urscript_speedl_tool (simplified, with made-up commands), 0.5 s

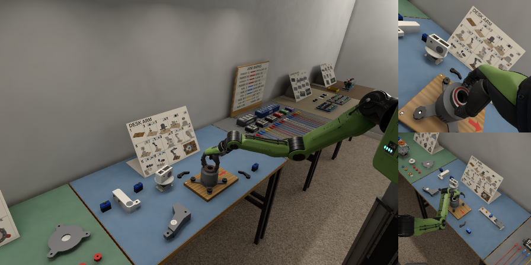R 98 715 1000, 0 100 1, -78 -1 63, 49, tips 16 12 125, 23 76 126, 6 75 125, -10 43 56. Base. Camera 826, 3 46 89, 100 -6 0

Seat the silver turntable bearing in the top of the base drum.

speedl(in_tool([0.000, 0.000, 0.002, 0.00, 0.00, 0.00]), a=5)
rq_move(113)
set_thumb([-0.003, -0.049, 0.006])
set_index([0.001, 0.030, 0.004])
set_middle([0.001, 0.026, 0.005])
set_ring([0.000, 0.000, 0.000])
set_base([0.000, 0.000, 0.000])
